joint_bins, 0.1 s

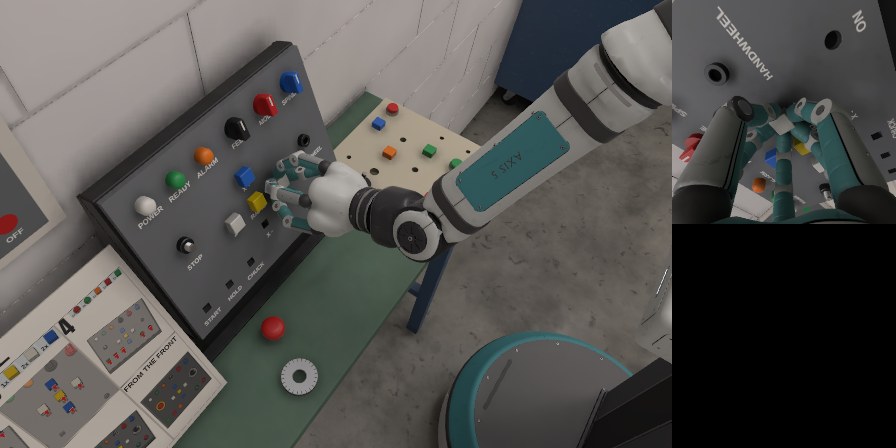R joints -37 37 113 -129 46 66, 677 288 191, 93 -1 -38, 1 100 0, 18, tips 0 -19 146, 16 -5 146, 9 13 146, -10 13 146, -16 -5 146. Torso joints 774. Base. Camera 341 665 831, 30 -47 -83, -82 -58 4

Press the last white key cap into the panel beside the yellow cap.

129 129 126 128 128 128 5 128 128 128 128 128 128 128 128 128 128 128 128 128 128 128 128 128 128 128
